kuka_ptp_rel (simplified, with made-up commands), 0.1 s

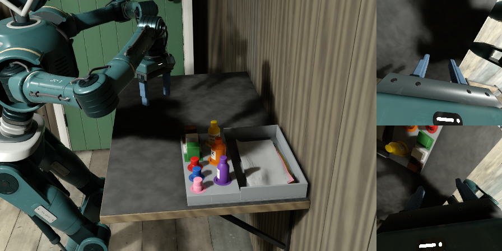R joints 100 46 -81 109 102 -104 -67, 414 -183 1040, 0 -1 -100, -73 -68 1, 78. L joints 92 38 -77 111 -84 102 -14, 407 128 1005, 0 0 -100, -100 -4 0, 49. Torso joints 359. Base. Camera 405 -1355 1608, 7 86 -50, 99 -10 -3

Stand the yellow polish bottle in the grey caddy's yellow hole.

R: PTP_REL {A1 0.13, A2 0.04, A3 -0.22, A4 0.03, A5 0.04, A6 0.15, A7 -0.03}
